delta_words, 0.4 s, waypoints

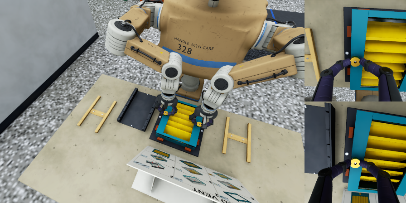R 66 668 389, 0 100 0, 96 0 -28, 17, tips 0 -17 145, 0 17 145. L 226 668 326, 0 100 0, -96 0 28, 18, tips 0 17 144, 0 -17 145. Base. Camera 740, 0 82 57, 100 1 0

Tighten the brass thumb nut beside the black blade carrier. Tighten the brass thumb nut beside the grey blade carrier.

R right 0 cw 55 close 16t500523489i500467483 L left 1 up 1 cw 56 close 15t500472484i500541474 B500500500
